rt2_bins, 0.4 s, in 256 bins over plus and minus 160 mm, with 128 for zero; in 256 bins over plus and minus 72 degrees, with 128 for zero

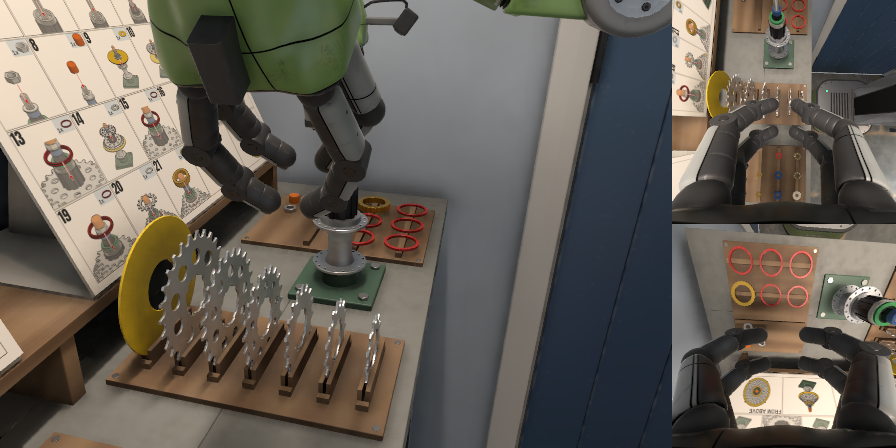R 553 -193 139, -1 0 -100, -8 100 0, 31, tips 19 -24 131, 18 23 131, -18 23 131, -18 -23 131. L 498 129 190, 0 -53 -85, -100 0 0, 12, tips 18 14 147, 18 -14 146, -18 -14 146, -18 14 146. Base. Camera 397 435 300, 22 -89 -41, -97 -24 2

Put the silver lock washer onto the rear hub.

0 140 79 77 129 128 123 193 128 128 128 128 128 128 128 128 128 128 128 128 128 128 128 128 128 128 230 128 128 128 128 128 128 128 128 128 128 128 128 128 128 128
